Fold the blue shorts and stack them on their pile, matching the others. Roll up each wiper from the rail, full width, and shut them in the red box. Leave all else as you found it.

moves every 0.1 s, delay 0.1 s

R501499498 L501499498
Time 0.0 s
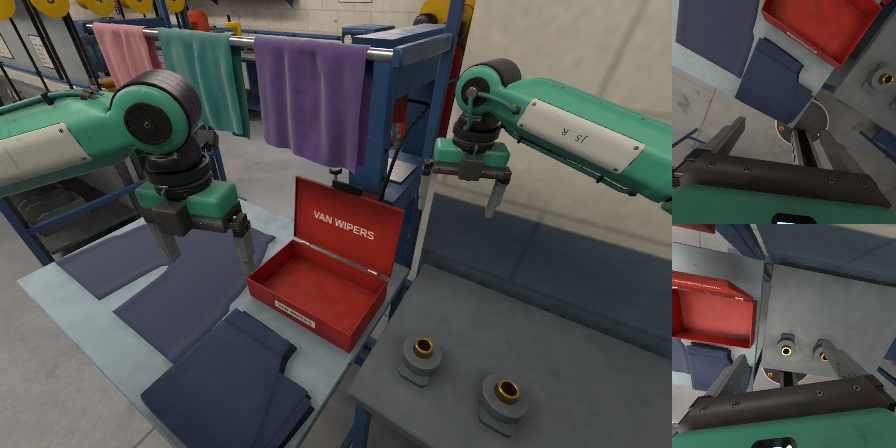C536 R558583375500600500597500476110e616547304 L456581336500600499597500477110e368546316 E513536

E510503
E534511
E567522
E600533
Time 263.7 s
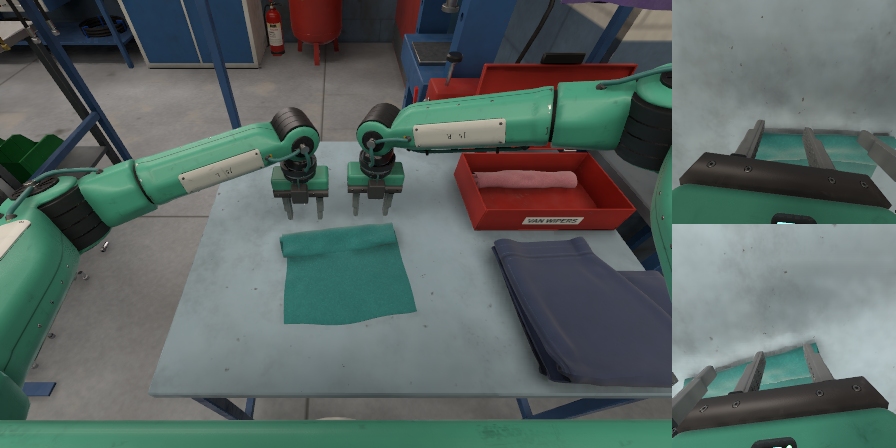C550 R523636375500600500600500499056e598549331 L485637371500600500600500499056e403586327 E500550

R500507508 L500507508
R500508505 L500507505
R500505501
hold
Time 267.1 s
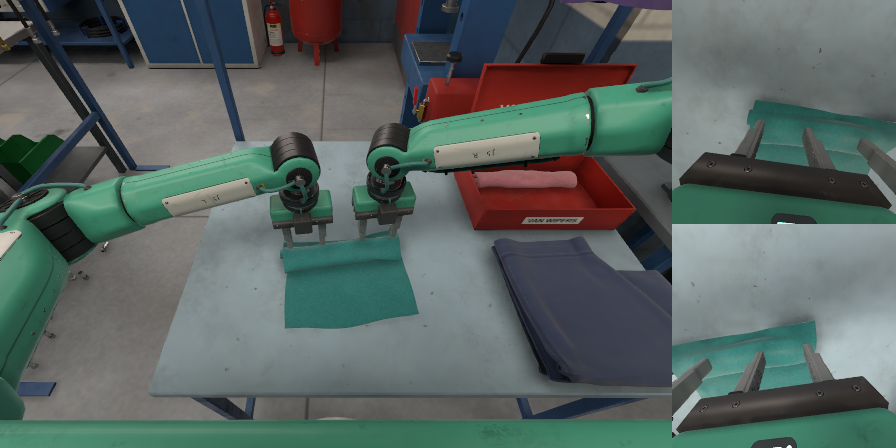C550 R524635359500600500599500512056e606546327 L486636353500600500599500512056e398588324 E500550

R497504523500500500500 L497504521
R497509519 L497508518
R499508511 L498507511
hold
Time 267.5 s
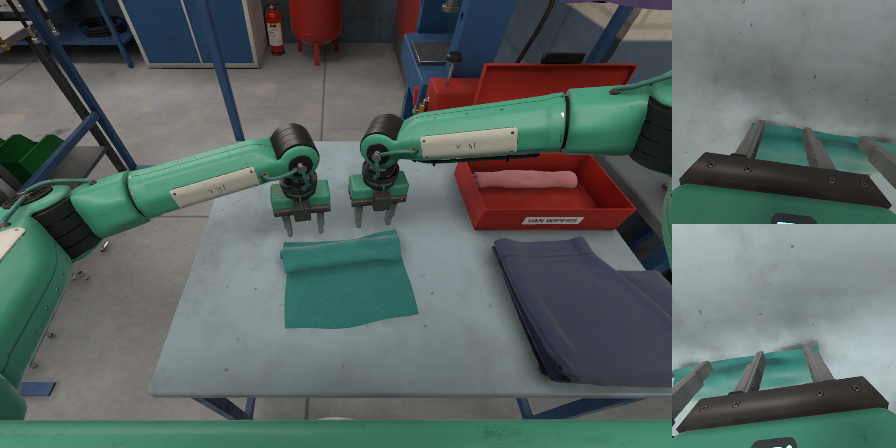C550 R523637367500600499599500512056e602549329 L485639360500600500599500512056e399588324 E500550

hold
hold
R500503498501499500500 L500504496500499500500
R500508497501498500500 L501509494500498500500
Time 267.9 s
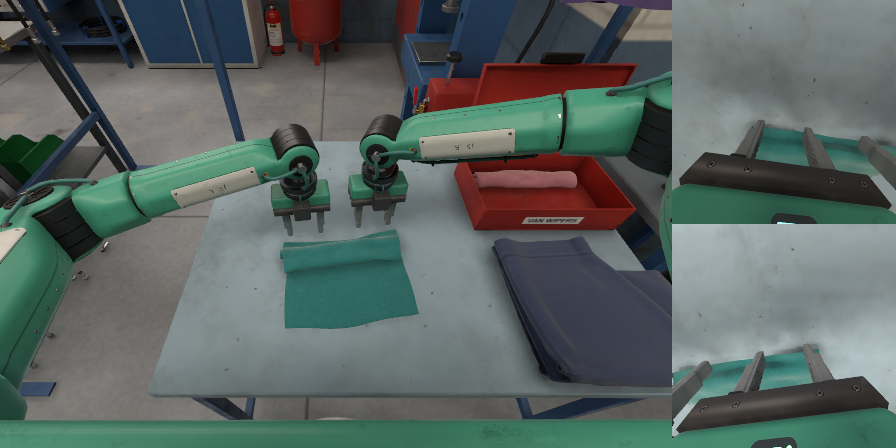C550 R524638367500600500599500513056e602550329 L485639360500600500599500512056e399589325 E500550

R501511494 L501511492500498500500
R501510492 L501509491
R502506490e500500500 L501506490
R502501489 L502502490
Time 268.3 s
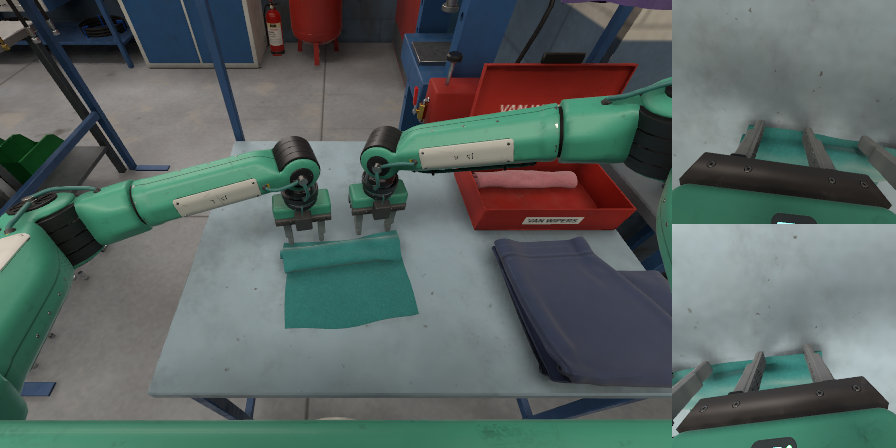C550 R524642364500600500599500514056e603551329 L485643357500600500599500514056e399591323 E500550

R502496487 L502497487
R502495483 L502494483
R503494481 L503494480
R503495479 L503496478e499506497
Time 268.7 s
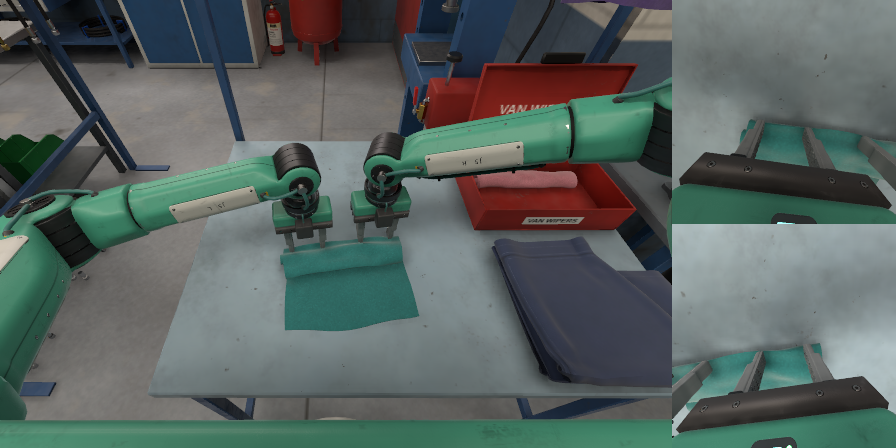C550 R525641358500600501599500514056e605549328 L486642350500600500599500514056e398591323 E500550

R504497473 L504498475
R505499468 L504499471
R505500469 L504499472
R504499474 L504499476
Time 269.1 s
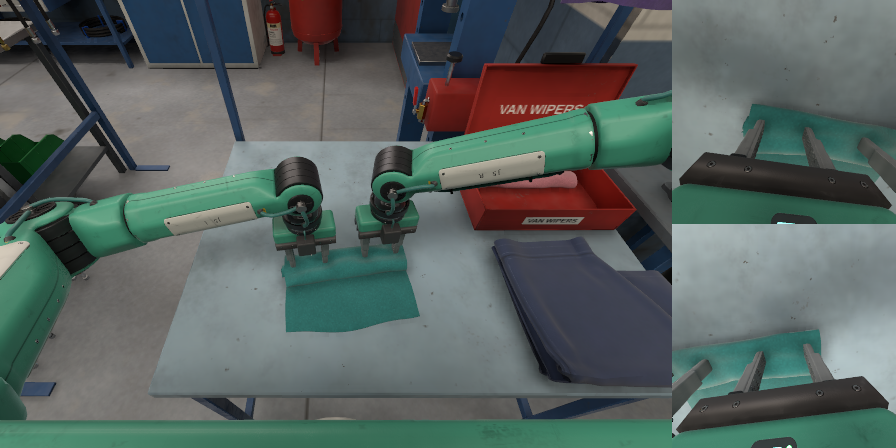C550 R527640346500600501599500514056e610548326 L488641340500600500599500514056e397594322 E500550

R503497480 L503497482
R502493487 L501493488
R500486498 L500486499
R498482508 L499482509
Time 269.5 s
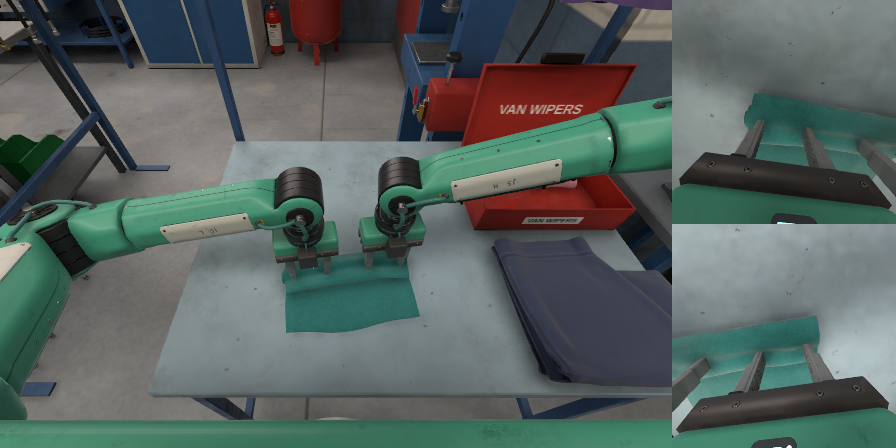C550 R527637341500600501599500514056e612546325 L489639335500600500599500514056e397593322 E500550

R497486517e494492502 L497486516
R496494522 L497494520
R495498525 L496498522
R496500525 L496500521
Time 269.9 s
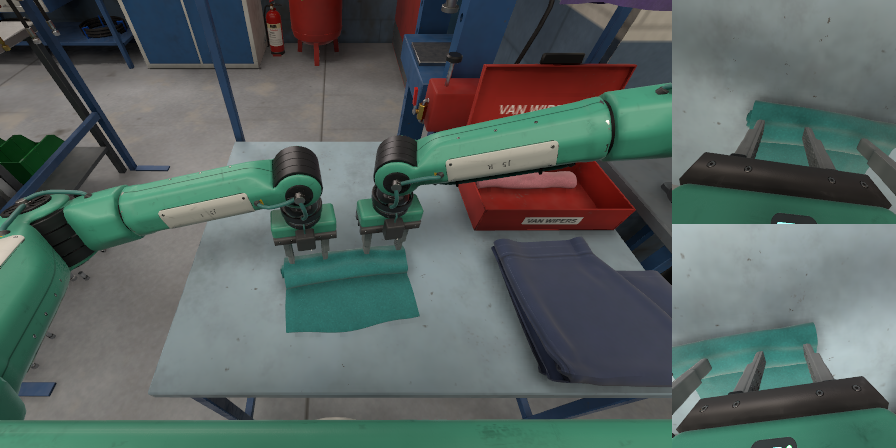C550 R526634350500600500599500514056e609545326 L488635343500600500599500514056e398590323 E500550

R497505522 L497505520
R497509518 L498509517
R498507510 L498507510
R499502503 L499502503
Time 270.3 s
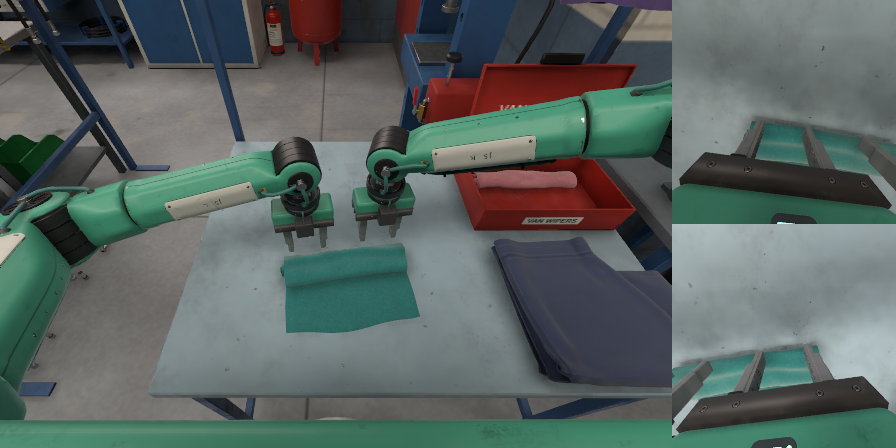C550 R525637358500600500599500514056e606547327 L486638350500600500599500514056e398590323 E500550

hold
hold
hold
hold
L500500500
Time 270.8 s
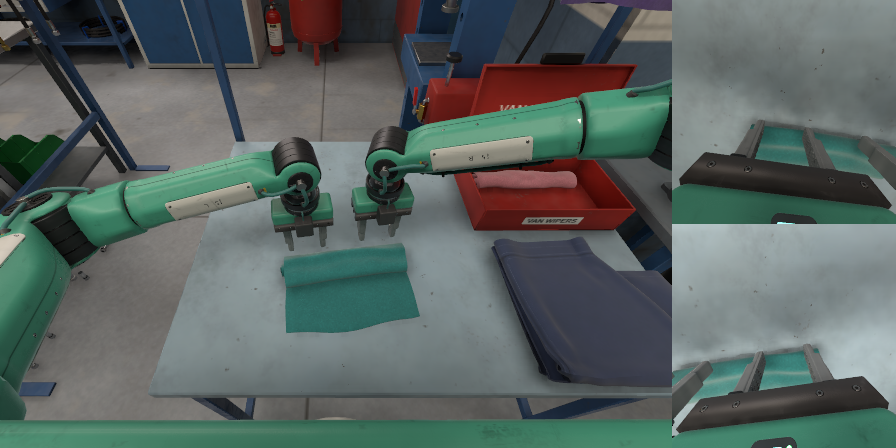C550 R525637358500600500599500514056e606547327 L486638351500600500599500514056e398590323 E500550

hold
hold
hold
R498493491500498500500 L498492491500499501500
R497487483499497499500 L497486483500498501500
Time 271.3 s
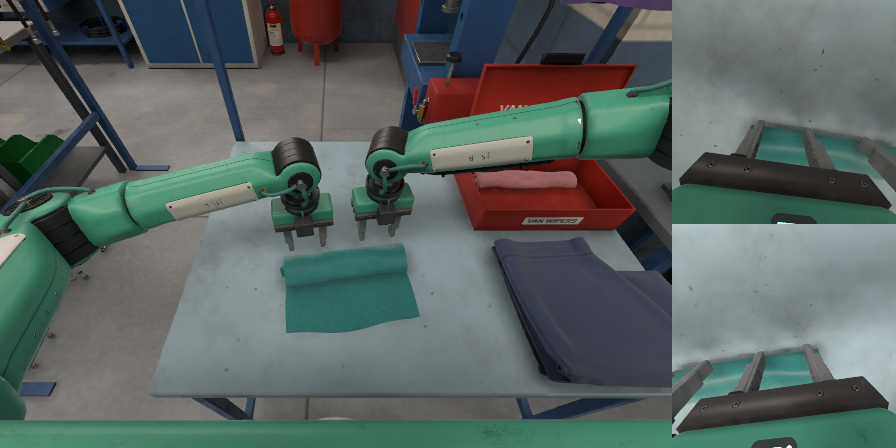C550 R525637357500600500599500514056e606547327 L486639350500600500599500514056e398590323 E500550

R499489477 L499488477500498500500
R502495473e507493496 L501495473
R505499471 L504500471
R506500470 L506500470
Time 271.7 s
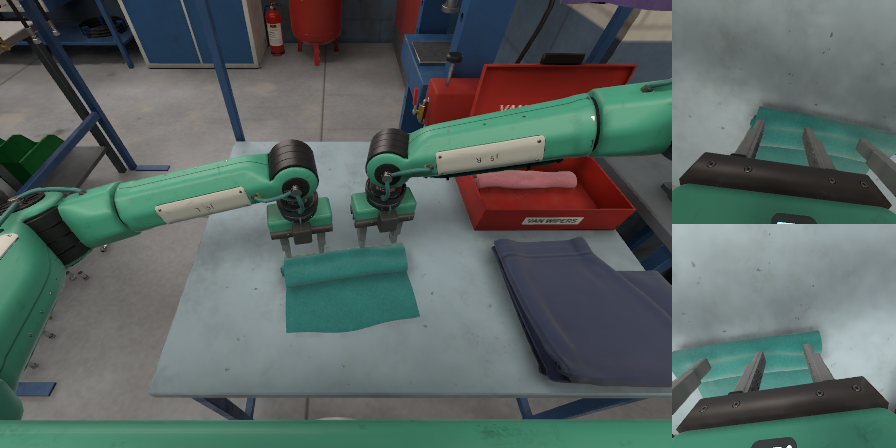C550 R525633348501600500599499517056e609544326 L486634341500600500599500516056e396590323 E500550

R506499471 L506499471
R506500473 L505501473
R504508477 L504508477
R503517482500500500500 L503517482
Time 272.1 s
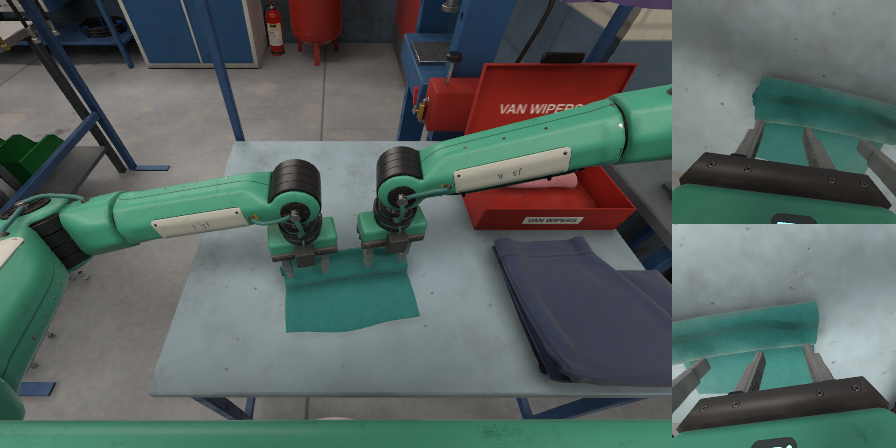C550 R527634336500600500599500516056e612544324 L488635330500600500599500516056e397593322 E500550

R502523490 L501523490
R500524497 L500524498
R498516504e495509504 L499516505
R498505510e495502503 L498505510e499504497
